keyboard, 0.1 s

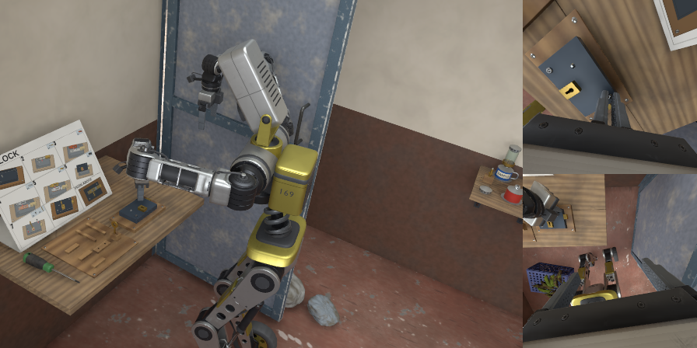R -74 853 1693, 0 100 0, 28 0 96, 110. L -286 1136 1565, 0 100 0, -28 0 96, 7. Base. Camera 2005, 8 53 85, 99 -14 0

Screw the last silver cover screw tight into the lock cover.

L> e13 x7
